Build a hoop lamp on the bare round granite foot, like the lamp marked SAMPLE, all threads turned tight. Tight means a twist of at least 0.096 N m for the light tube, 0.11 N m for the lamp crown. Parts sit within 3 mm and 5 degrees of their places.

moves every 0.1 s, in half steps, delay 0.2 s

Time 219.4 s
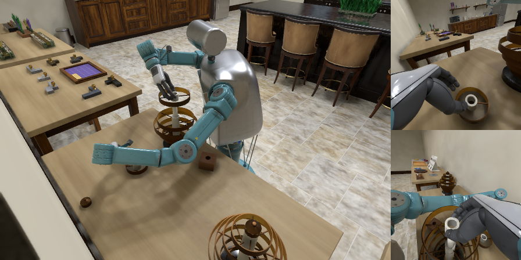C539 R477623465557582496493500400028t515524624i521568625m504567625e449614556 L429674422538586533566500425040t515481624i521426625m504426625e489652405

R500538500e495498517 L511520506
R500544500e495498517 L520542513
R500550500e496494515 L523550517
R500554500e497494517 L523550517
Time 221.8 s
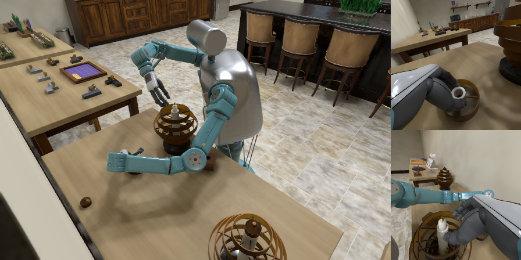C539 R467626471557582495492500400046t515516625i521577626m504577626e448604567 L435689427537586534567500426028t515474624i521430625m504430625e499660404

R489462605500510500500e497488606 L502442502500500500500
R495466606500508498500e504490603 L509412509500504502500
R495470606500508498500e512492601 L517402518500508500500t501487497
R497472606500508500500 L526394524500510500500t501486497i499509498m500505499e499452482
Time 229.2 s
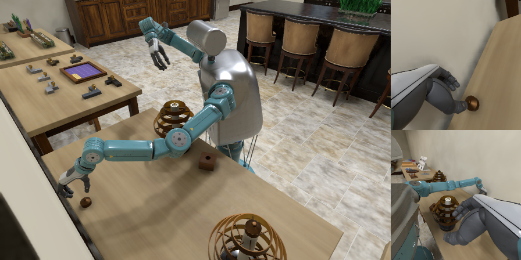C539 R464610521556582487477500403046t515516625i521577626m504577626e455602615 L393677378500600500596500528039t515480625i521426625m504426625e484640405

hold
L500504500m500498500
L504522499
L508542499
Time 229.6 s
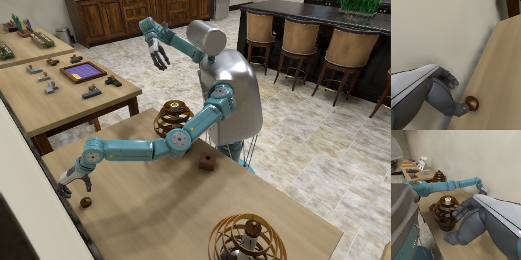C539 R464610521556582487477500403046t515516625i521577626m504577626e455602615 L393677378500600500596500528055t515488625i521418625m504418625e485640405

L508552499
L504552501
L500546502
L500536500
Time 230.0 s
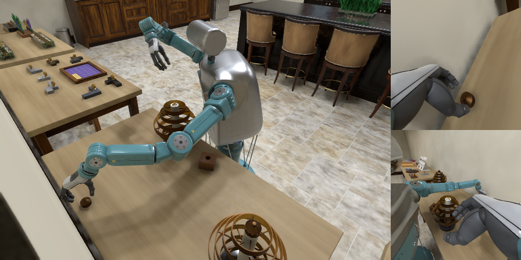C539 R464610521556582487477500403046t515516625i521577626m504577626e455602615 L395686378500600500596500528055t515488625i521418625m504418625e487645405

L500520500
hold
hold
hold
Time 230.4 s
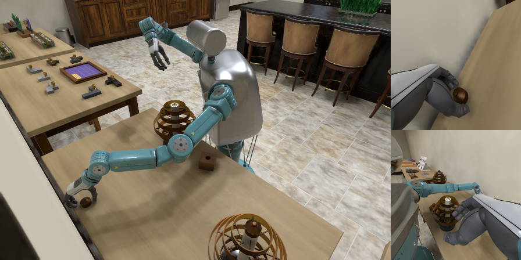C539 R464610521556582487477500403046t515516625i521577626m504577626e455602615 L395692378500600500596500528055t515488625i521418625m504418625e487647405

Lt500494500i500505500m500505500
L500498498498498500500
Li500505500m500505500
L500500500t500496500i500505500m500505500
Lt500496500i500505500m500505500
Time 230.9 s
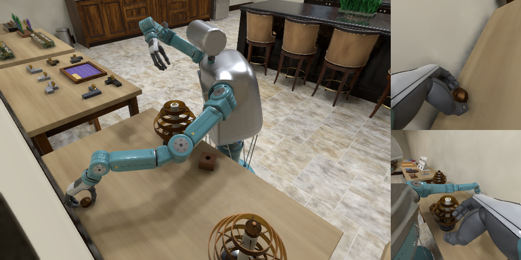C539 R464610521556582487477500403046t515516625i521577626m504577626e455602615 L395692378500600499596500529046t515483625i521423625m504423625e487647405

Lt500496500i500505500m500505500
L500500500500498500500t500496500i500505500m500505500
Lt500495500i500505500m500505500
Lt500500499i500501500m500502500
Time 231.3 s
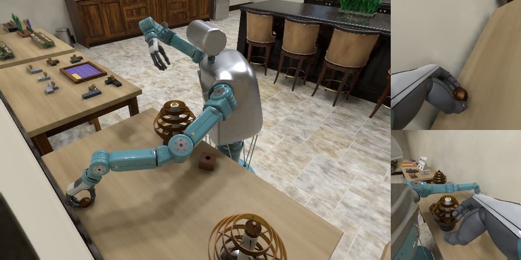C539 R464610521556582487477500403046t515516625i521577626m504577626e455602615 L395692378500600499595500530036t515480625i521428625m504429625e487647405

Lt500492498i500504499
L500500500500498500500t501484497i500508498m500503499
Lt502479495i500512497m500505498
Lm500506498
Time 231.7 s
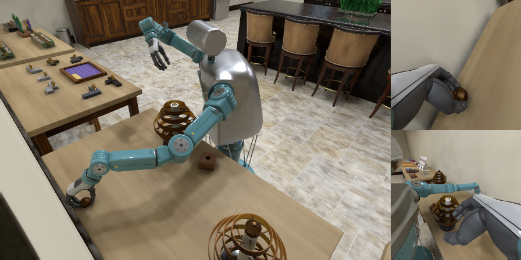C539 R464610521556582487477500403046t515516625i521577626m504577626e455602615 L395692378500600499595500531034t515478624i521430625m504430625e487647405

L500496500500498500500t501480495i499514496m500508497
L502472502500494500500
L507448507500488500500
L519444519500478500500
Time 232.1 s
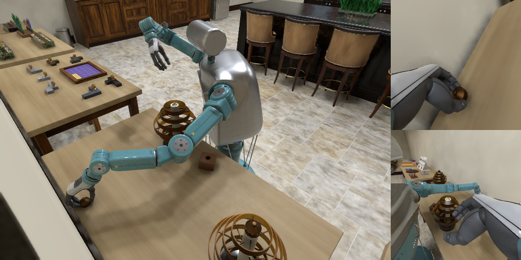C539 R463610521556582487477500403046t515516625i521577626m504577626e455602615 L395690378500600499594500533032t515477624i521430625m504430625e487647405

L531456531500468500500e536490474
L541470538500464500500e539492476
L543476542502464500500
L544480544502464500500
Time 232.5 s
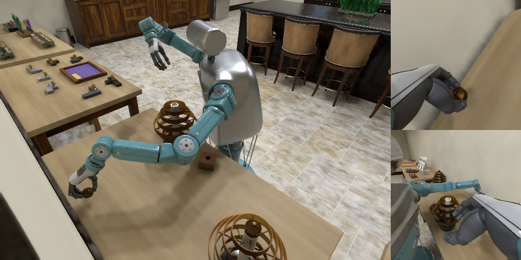C539 R464610521556582487477500403046t515516625i521577626m504577626e455602615 L401680384500600499586501552032t515477624i521431625m504430625e494644400

L544482546502462500500
L546484545500462500500
L546484545500462500500
L546486545502464500500
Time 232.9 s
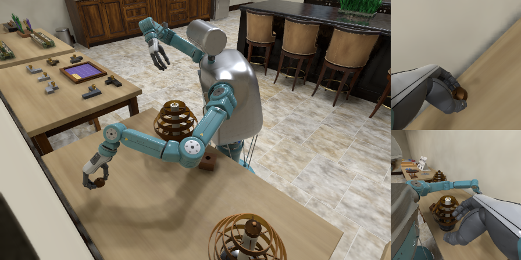C539 R463610521556582487477500403046t515516625i521577626m504577626e455602615 L409677392499600499571501570032t515477624i521431625m504430625e498644398

L544488546502464498500
L544490546502464498500
L541490542502466498500
L527494526502478498500
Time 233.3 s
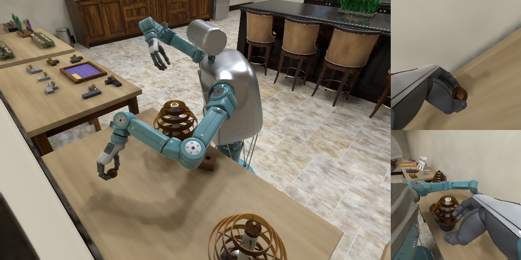C539 R463610521556582487477500403046t515516625i521577626m504577626e455602615 L420674403499600499547501588032t515477624i521431625m504430625e498646398

L510498511
L500500502
L498500500500500500500
hold
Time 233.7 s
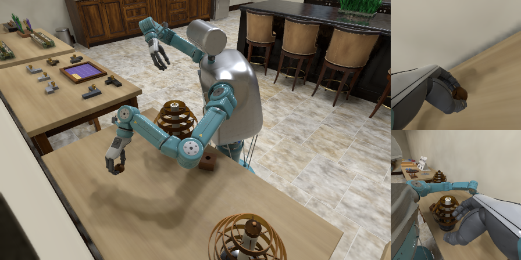C539 R464610521556582487477500403046t515516625i521577626m504577626e455602615 L424673406500600500538500592032t515477624i521431625m504430625e497646399

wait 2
L500498500
R502492500e493514493 L500490500
R504480501e488516488 L500478502e501492508
R504466501e493506483 L502464502e500488514
R502454500e496494478 L502454500500500502500e501482518
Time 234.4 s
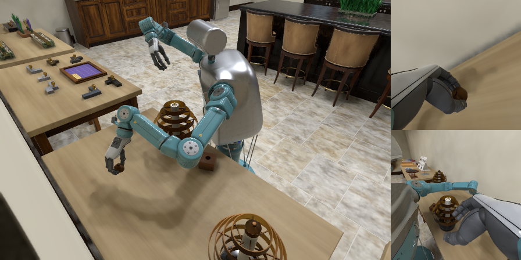C539 R464610521556582487477500403046t515516625i521577626m504577626e454603615 L424672406500600499538500592032t515477624i521431625m504430625e497646399

R502444500e498486476 L502444500e499474520
R502448500500500502500e503480479 L502446500e499470518
R500456500e506476485 L500454500e499468516
R500462500e506476489 L500462500e503468516
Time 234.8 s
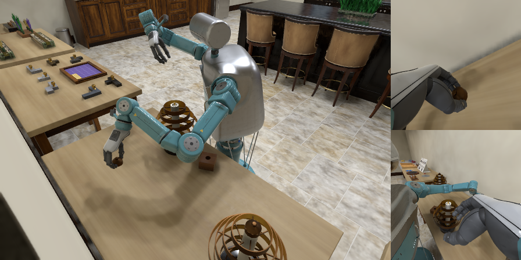C539 R465599521556582486477500403046t515516625i521577626m504577626e453601609 L424661406499600500538501592032t515477624i521431625m504430625e497640404

R500458500e508474487 L500460500e503466516
R500456500e508472487 L500456500e501464516
R500458498e508472487 L500458500e501466516
R498462498e508472489 L498462500e501466516
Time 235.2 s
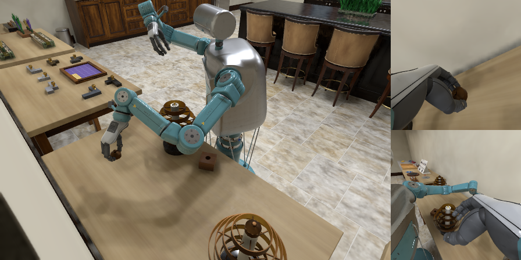C539 R464589522555582486477500403046t515516625i521577626m504577626e455595606 L424651406499600500538501593032t515477624i521431625m504430625e497633407

R498462500e509474491 L500462500e503466516
R500460500500500500500e508472489 L500460500e501466518
R498458500e508472485 L500458500e499466520
R498460500500500498500e508474485 L498460500e500468522
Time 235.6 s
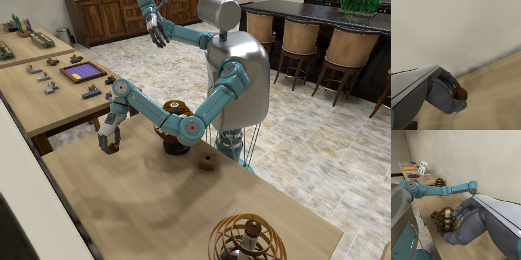C539 R464581521555582486477500403046t515516625i521577626m504577626e457589604 L424643406499600500538501592032t515477624i521431625m504430625e497626410

R498468498e508478487 L498470500500500498500e502470522
R496480499e506490487 L498482500e499482520
Re500504488 Le499500516
hold
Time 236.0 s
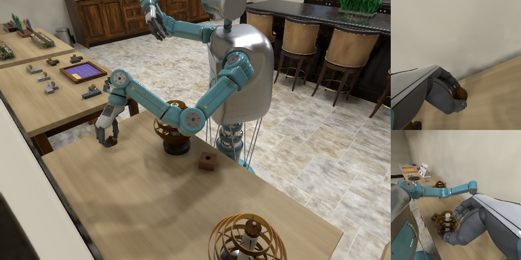C539 R464574521556581486476500403046t515516625i521577626m504577626e458585601 L424636406500600500538500592032t515477624i521431625m504430625e497620414

hold
hold
hold
hold
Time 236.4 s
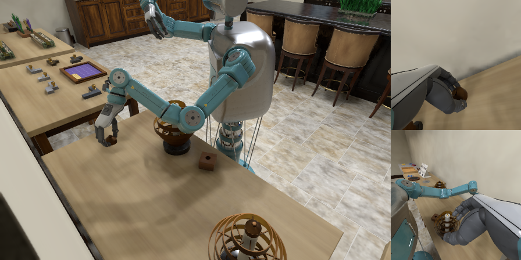C539 R463573521556581486476500403046t515516625i521577626m504577626e458585600 L424636406500600500538500592032t515477624i521431625m504430625e497621416

B495499499
B483496497
B469493495
B456490494
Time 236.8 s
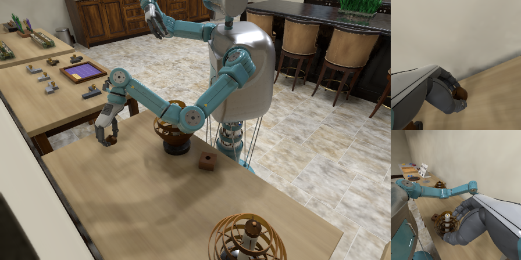C539 R464573522557581486476500403046t515516625i521577626m504577626e461585601 L424636407500600500538500592032t515477624i521431625m504430625e500621417

B449488493
B449488492
B455490493
B466492495
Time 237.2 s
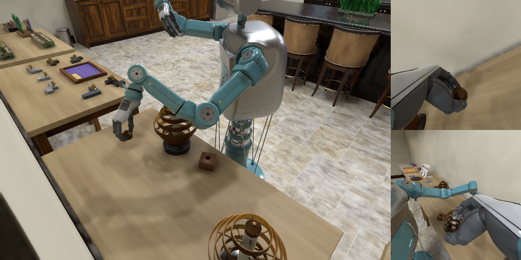C539 R481573529556581485475500403046t515516625i521577626m504577626e477585608 L439635415500600500540500592032t515477624i521431625m504430625e513620423

B481496497
hold
hold
hold
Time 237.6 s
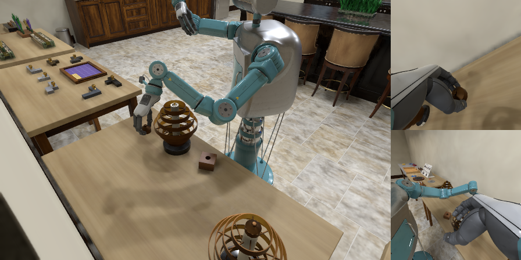C539 R498573536555582484473500404046t515516625i521577626m504577626e494585614 L454635423500600499541501591032t515477624i521431625m504430625e527621429

hold
hold
hold
hold
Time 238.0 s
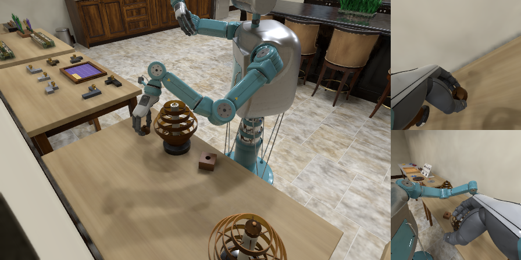C539 R496573536556582484473500404046t515516625i521577626m504577626e494585614 L452635422500600500541500591032t515477624i521431625m504430625e526621429

L506494513500494500500e499488494
L511484531500488502500e501452471
L516484536500486500500e505420455
L522490533500482498500e503410459
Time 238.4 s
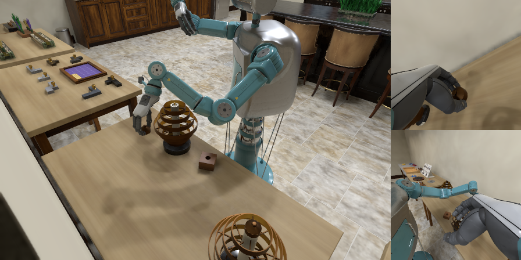C539 R496573535556582484473500404046t515516625i521577626m504577626e494585614 L453635423500600500540500592032t515477624i521431625m504430625e526620429

L526488538502478500500e498406472
L530484546502476500500e492398485
L533480553502472500500e486396500
L536476561502468500500e480396515
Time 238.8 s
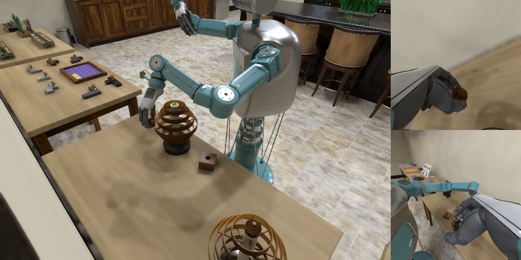C539 R496573535556581484473500404046t515516625i521577626m504577626e494585614 L458632432499600499526501597032t515477624i521431625m504430625e526597420

L539474569502464500500e477396530
L540474573502462498500e474410541
Re500498500 L540472575502464498500e475420547
L540472575502464498500e478428552
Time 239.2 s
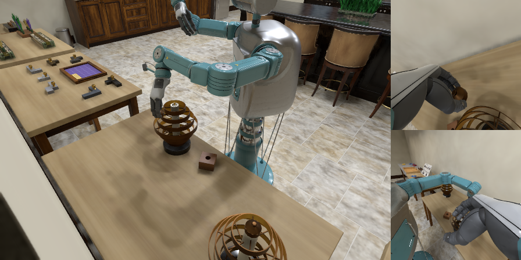C539 R496573536556581484473500404046t515516625i521577626m504577626e494585614 L466627445499600499502501600032t515477624i521431625m504430625e521576425

L540472573500464500500e482440550
L535474567500468500500e484446551
L527480554502476498500e489458542
L515490530502486498500e494476525
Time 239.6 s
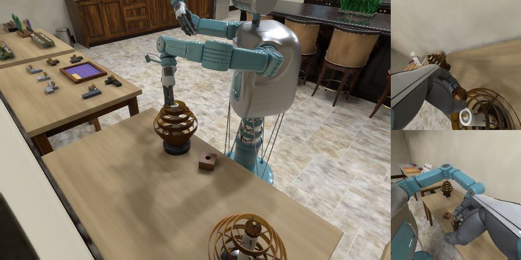C539 R496573536556582484473500404046t515516625i521577626m504577626e494585614 L474623458500600499478501598032t515477624i521431625m504430625e518566433

hold
hold
L498498502
hold
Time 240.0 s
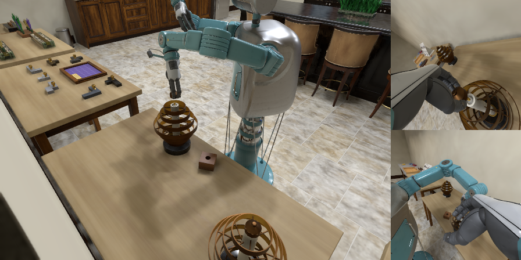C539 R496573536556582484473500404046t515516625i521577626m504577626e494585614 L478620465501600500467501594032t515477624i521431625m504430625e517560439

L500508500
L500520500e499498504
L500524500500500502500e501494504
L500516500e501494504
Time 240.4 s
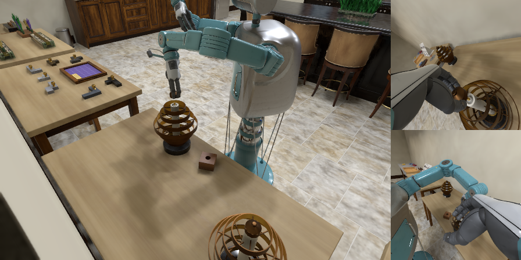C539 R496573536556582484473500404046t515516625i521577626m504577626e494585614 L478621465501600500467500594032t515477624i521431625m504430625e517560439

L500514500e499494506
L500514500e499494506
L500512500e499494506
L500512500e499494506
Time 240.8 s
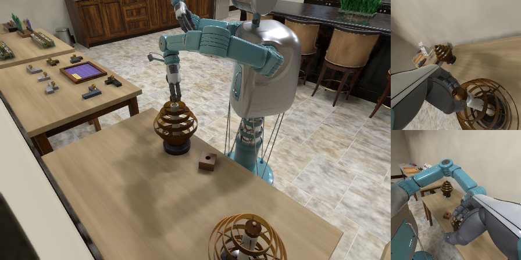C539 R496573536556582484473500404046t515516625i521577626m504577626e494585614 L477625465500600500467500594032t515477624i521431625m504430625e517559440

L500512500e497498507
L500514500
L500516500
L500520500
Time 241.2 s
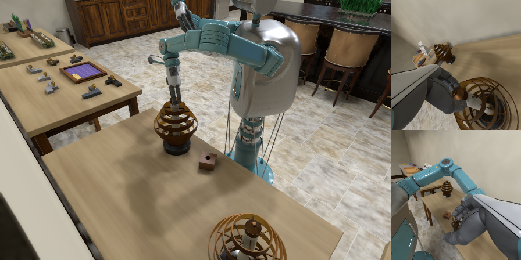C539 R496573536556582484473500404046t515516625i521577626m504577626e494585614 L477628465500600500467500594032t515477624i521431625m504430625e517558441

L500520498
hold
hold
L500488500
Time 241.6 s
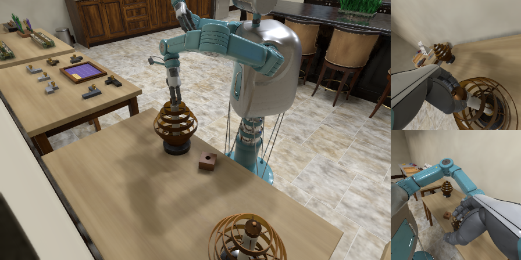C539 R497573536556582484473500404046t515516625i521577626m504577626e494585614 L477628465499600499467500594032t515478624i521431625m503431624e516558441

L500464500e511476504
L500464500e513470506
Le505486505
hold
